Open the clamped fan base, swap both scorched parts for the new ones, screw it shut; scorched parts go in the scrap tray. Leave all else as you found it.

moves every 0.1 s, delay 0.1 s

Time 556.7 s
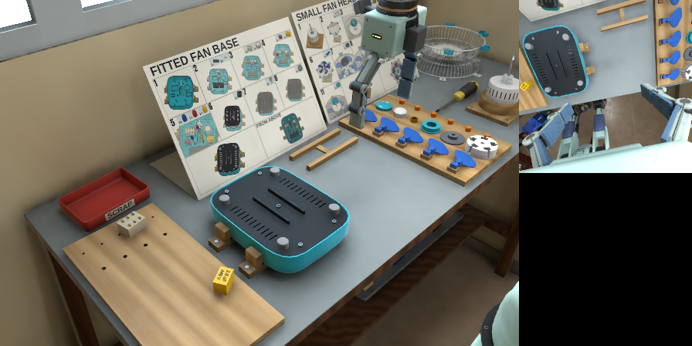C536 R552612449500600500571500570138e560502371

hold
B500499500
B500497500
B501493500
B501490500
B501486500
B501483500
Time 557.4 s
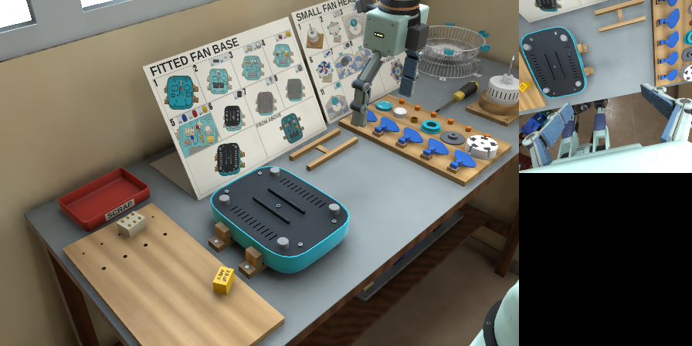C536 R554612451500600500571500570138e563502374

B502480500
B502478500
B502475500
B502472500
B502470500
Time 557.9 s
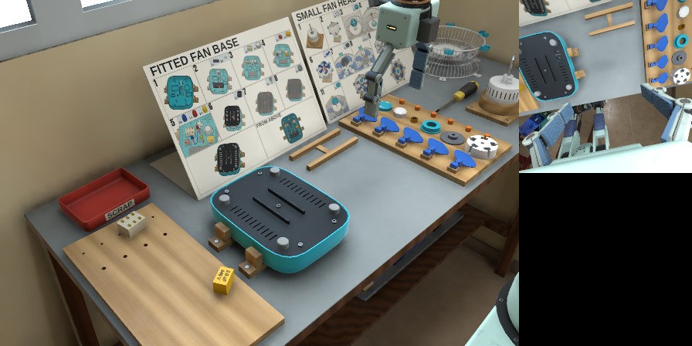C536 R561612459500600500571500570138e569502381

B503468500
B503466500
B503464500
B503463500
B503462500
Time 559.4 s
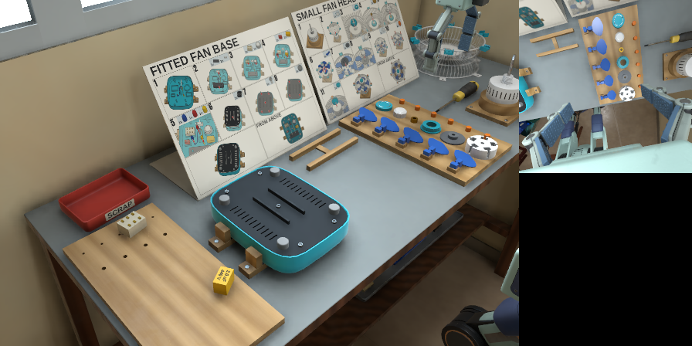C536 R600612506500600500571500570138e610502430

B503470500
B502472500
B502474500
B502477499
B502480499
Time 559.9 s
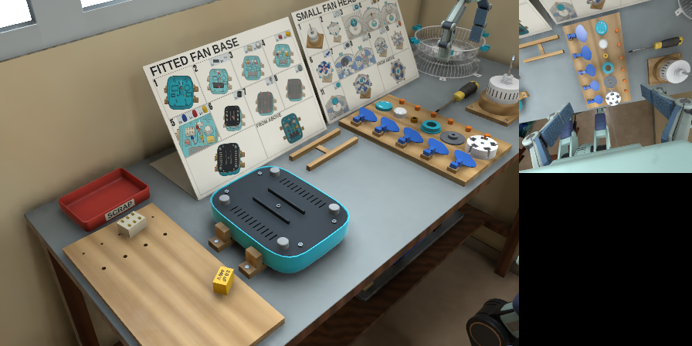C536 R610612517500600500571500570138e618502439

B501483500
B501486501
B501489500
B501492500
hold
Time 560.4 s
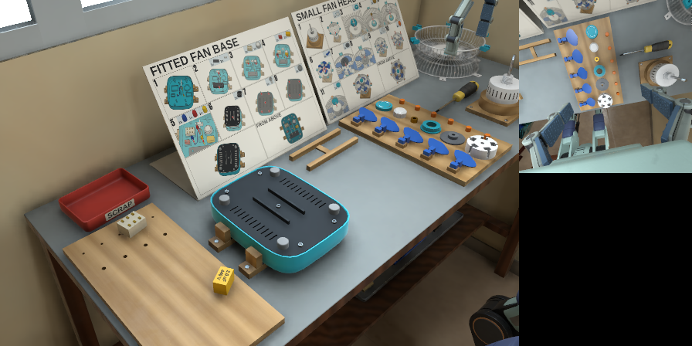C536 R615612524500600500571500570138e623502446

hold
hold
R505501509500492500491
R512501521500483500472
R520502534500473500500
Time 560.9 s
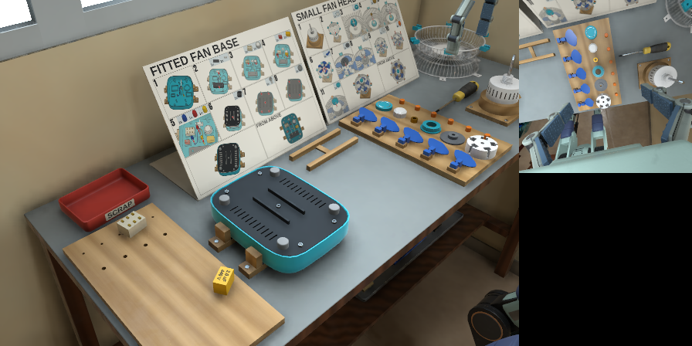C536 R616612526500600500568500574137e624503448

R526503544500464500460
R530503551500458500471
R532503555501455500463
R532503555501454500500
R531505553501456500472
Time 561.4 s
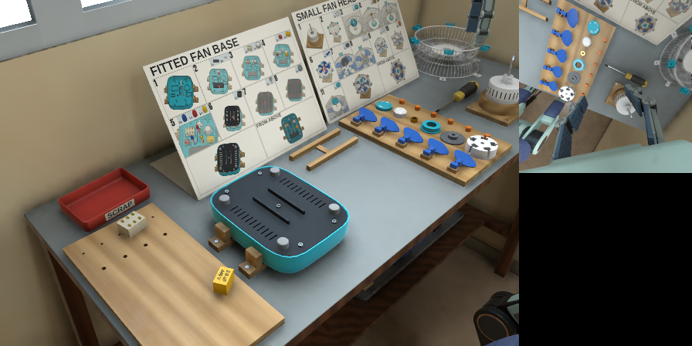C536 R631613550500600499506501600078e632516467

R529516549501460500500
R525530543501465500486
R516546529502475501500
R507557515502486501497
R503557507502493500500
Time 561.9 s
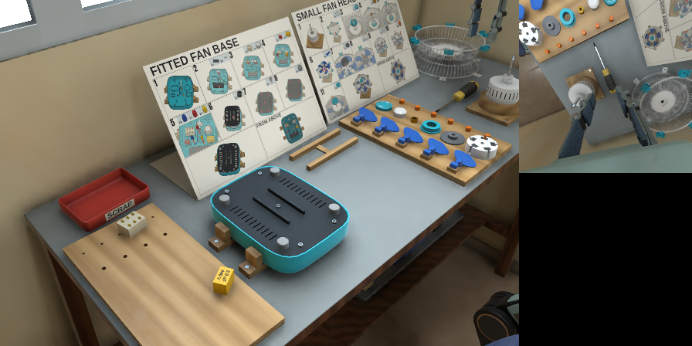C536 R645626573499600499442501581047e643543486

R501553506501495499500
R501543504501496499500
R500528503501497500500
R500512501
R500504501
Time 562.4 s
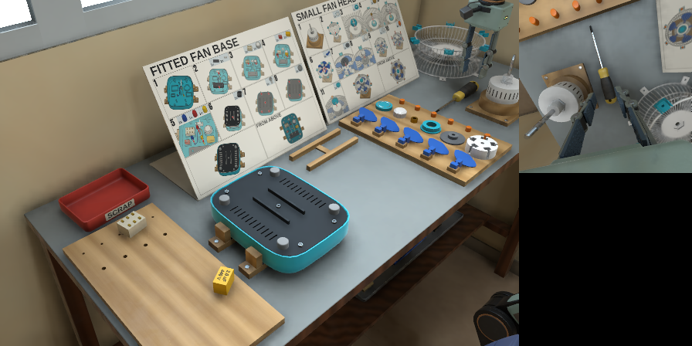C536 R646651575500600500434500575044e644556491

hold
hold
hold
R499507501
R499516502
R499524502500499500500
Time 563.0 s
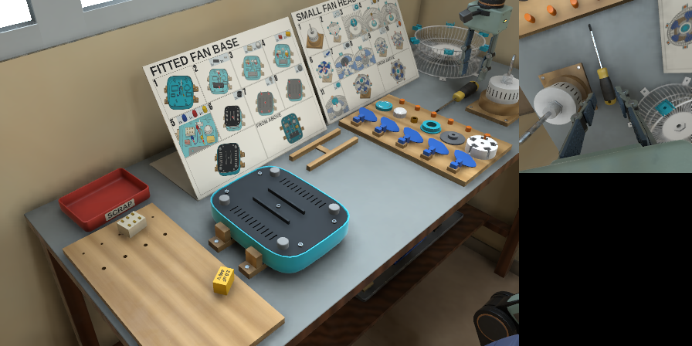C536 R646653576500600500434500575044e644557492

R499526502
R500522501
R500515501
R500509500
R500505500
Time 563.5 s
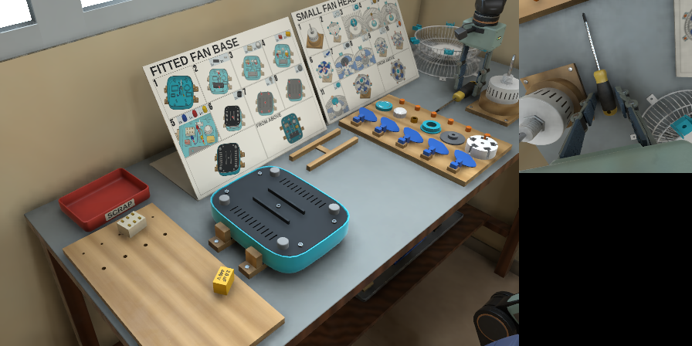C536 R646664576500600500433500574044e644566493

hold
hold
R500500500500500500478
hold
hold
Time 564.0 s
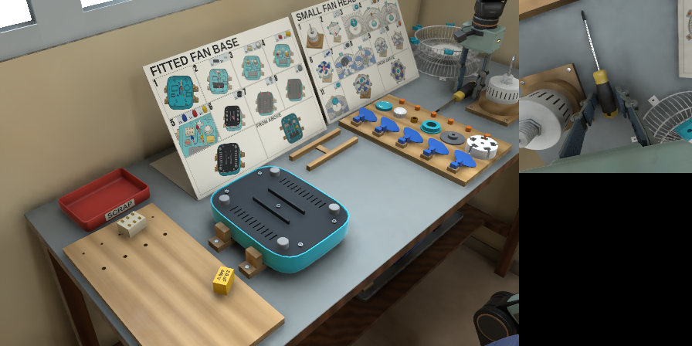C536 R646666576500600500433500574041e644566493

hold
hold
hold
hold
hold
R500488500
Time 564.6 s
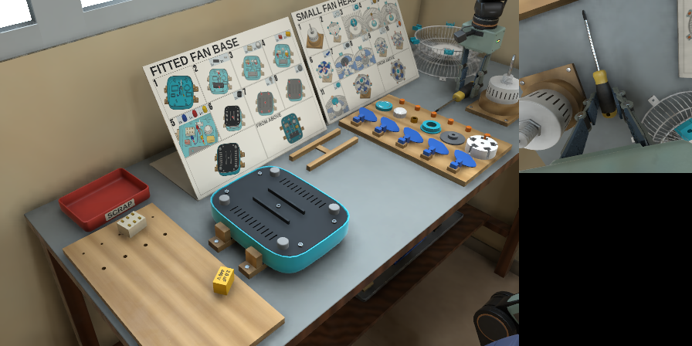C536 R646666576500600500433500574032e644566493

R500475500
R500461500
R500454499
R500449499
R500447499
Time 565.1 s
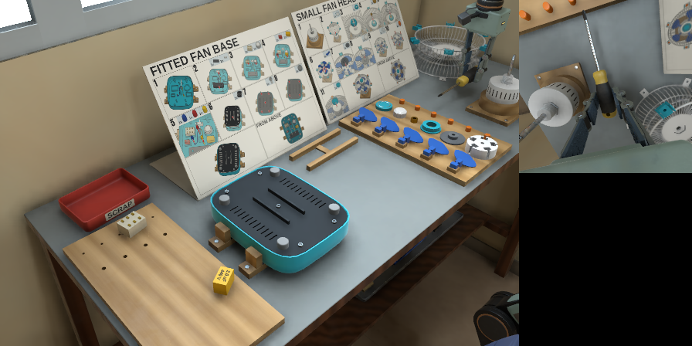C536 R646651577500600501433499574032e644557491

R500447500
R500449499
R498450496501500499500
R494453491502500497500
R489463483504500494500
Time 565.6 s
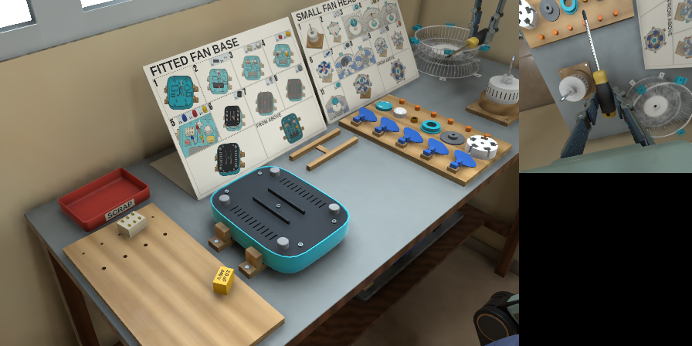C536 R645621575501600502433499574032e642541485

R485476477506500492500
R482483471508500491500
R478484465510500490500
R476484460511500488500
R475485458510500487500
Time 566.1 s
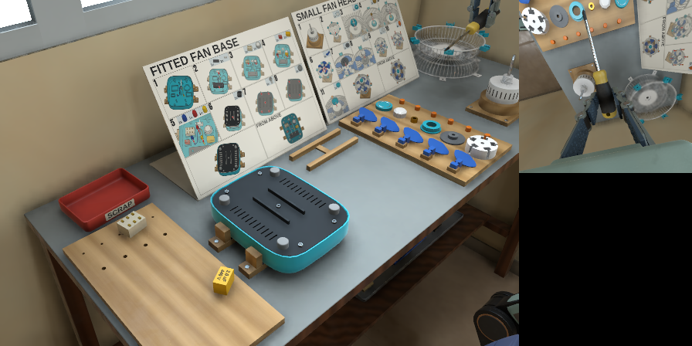C536 R637609563515598515433499575032e633517468

R474485457510500487500
R475485459510500487500
R477485462510500488500
R482488470508501491500
R489493481505501494500
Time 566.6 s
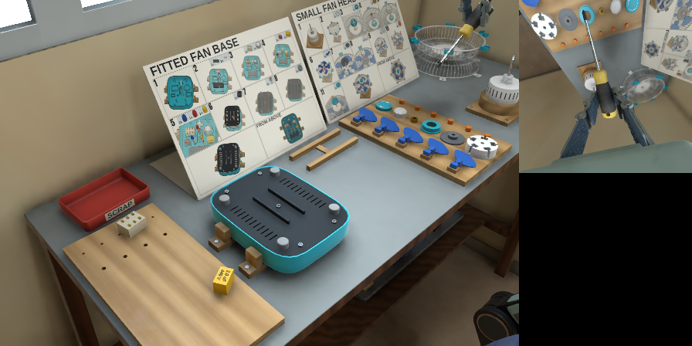C536 R623601541537586535433499574032e621500442

R495498492
hold
hold
hold
hold
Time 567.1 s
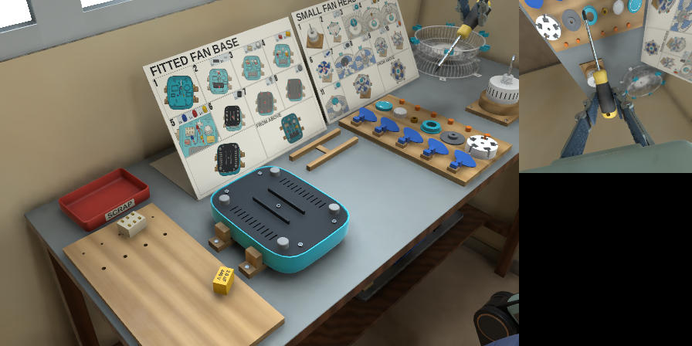C536 R620599536542582538433499574032e619499437

B500502500
B500505500
B501509500
B501513500
R500499499500500499500 B501516500
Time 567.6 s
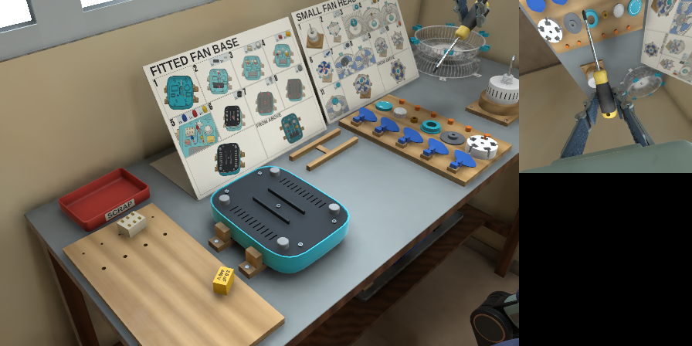C536 R618599534542582538433499574032e617499436

R500499499 B501519500
B501523500
B502526500
B502528500
B502530500
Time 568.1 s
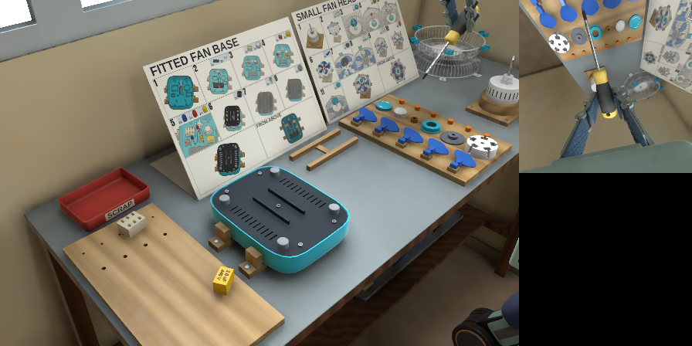C536 R609599526543582538433500574032e609499429

B502532500
B502534500
B502536500
B502537500
B502539500
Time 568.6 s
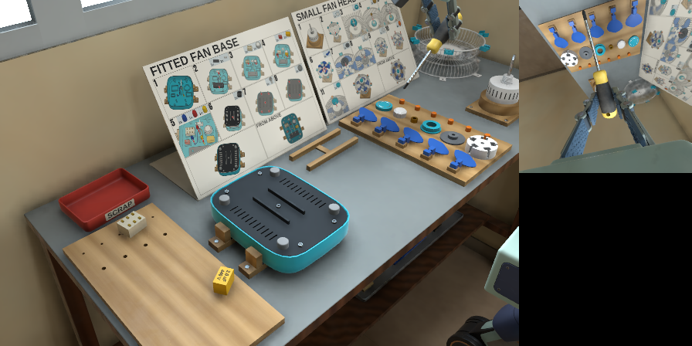C536 R596599514543582538433500574032e596499417

B502540500
B502538500
B503539500
B503539500
B502539500
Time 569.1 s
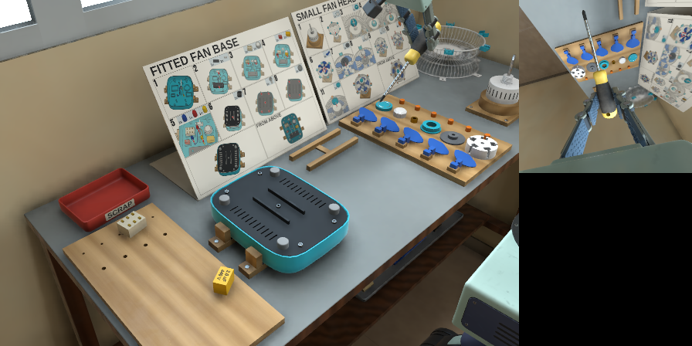C536 R580599500543582538433500574032e580499403

B502537500
B502536500
B502534500
B502532500
B502530500
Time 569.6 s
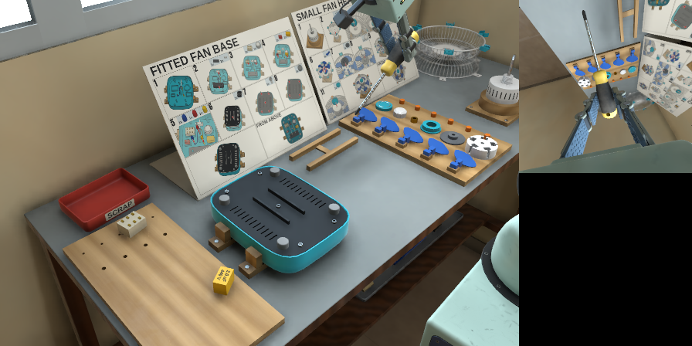C536 R564599486543582538433500574032e563499387

B502528500
B501525500
B501523500
B501519500
B501515500
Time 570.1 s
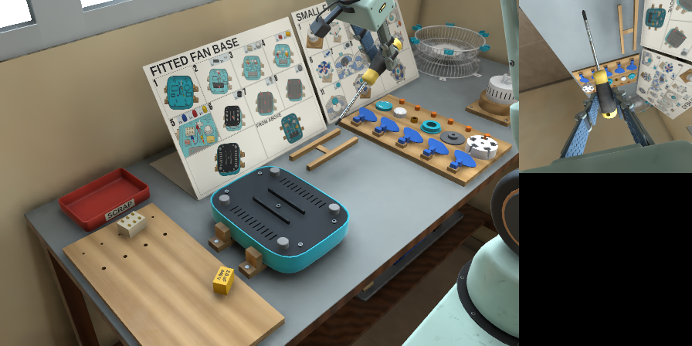C536 R555599477543582538433500574032e554499380

B501512500
B501509500
B500506500
hold
hold
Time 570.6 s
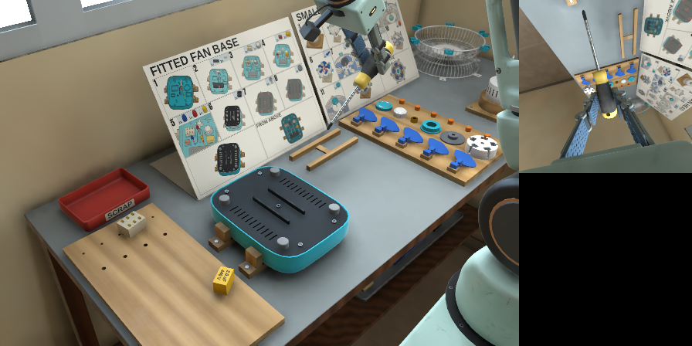C536 R551599474543582538433500574032e550499376

hold
hold
hold
R500509500
R500520501
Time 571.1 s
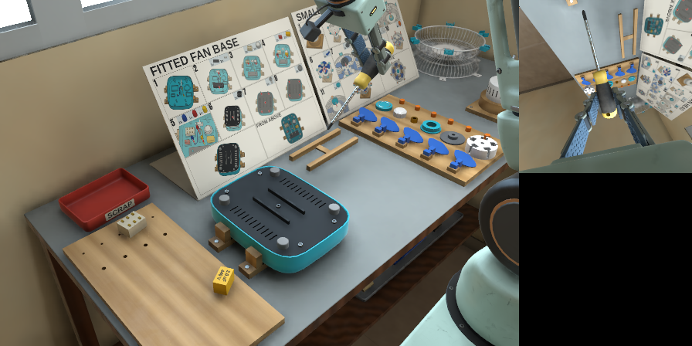C536 R551600474543582538433500574032e549499376

R501532501
R501541501
R501545501
R500545501
R498544498
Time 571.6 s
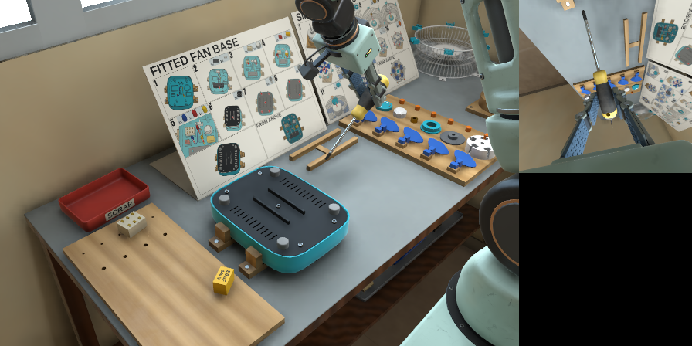C536 R552619475543582538433500575032e544504383

R495539496
R493529494
R493519493
R496509495
hold
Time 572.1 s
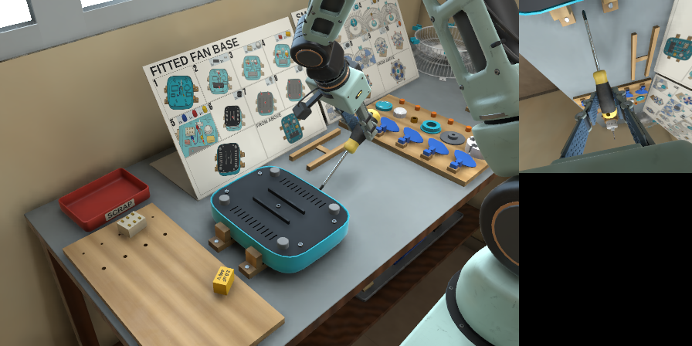C536 R549635472543582539433500574032e536512390

R500500500
hold
hold
R493494493497500503500
R485487487494500507500
R482480483490501511500
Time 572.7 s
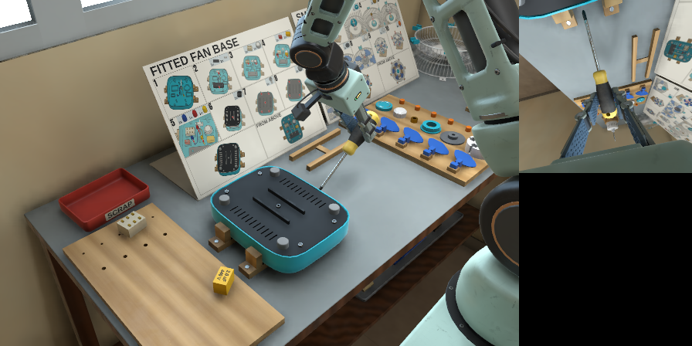C536 R547634471541584536433500575032e539509388

R478477479486500514500
R477477478485500516500
R474480476485500517500
R471485475485500517500
R473490475485500516500
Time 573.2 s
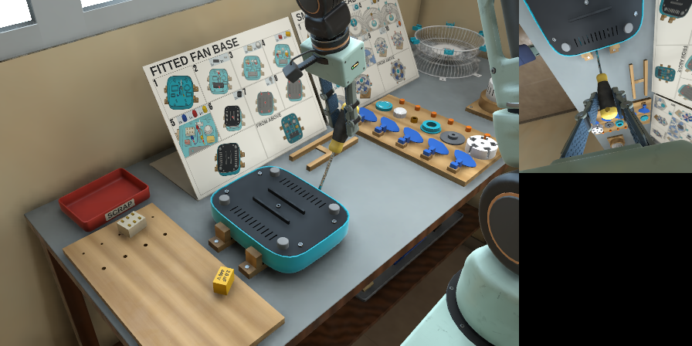C536 R536624461519597517434500575032e552503385

R477493479488500513500
R484494485492500508500
R496491496496500504500
R506486505498502503500
R509480507499514502500
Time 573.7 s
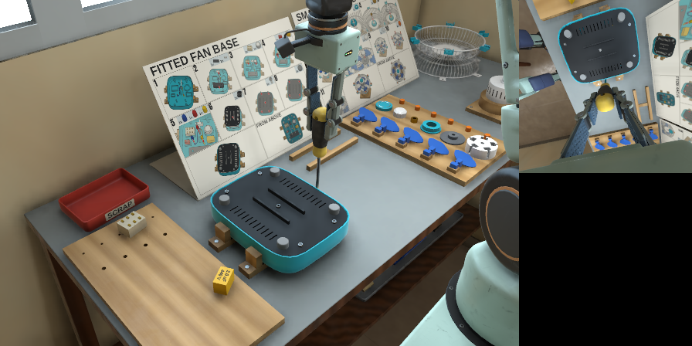C536 R526619452501600501433500574031e558502384

R505477502499529500500
R502479496500543499500
R502487491500552499500
R502493488500557500500
R502498487499557500500
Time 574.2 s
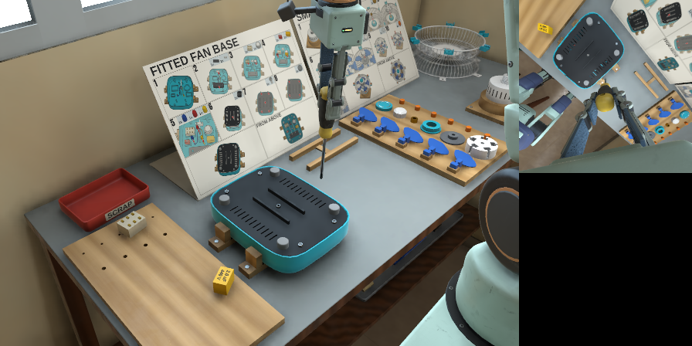C536 R529609452500600500488500599031e558499379

R502500486499558500500
R502500486500558500500
R503500486500558499500
R503500486500558499500
R502500486499557500500
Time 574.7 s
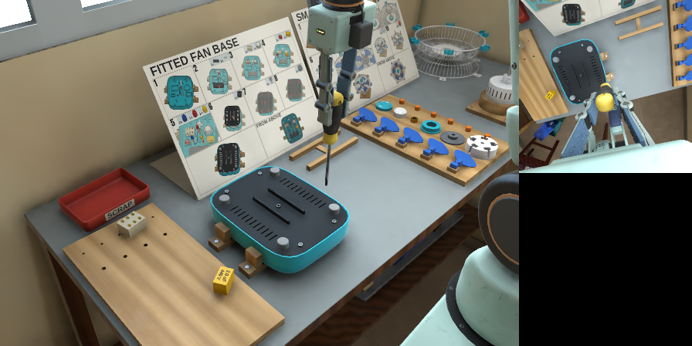C536 R530608443500600500587500549031e556496370

R502499485500559501500
R502499486500558500500
R502500486500559500500
R502500486500558500500
R502500486500558500500
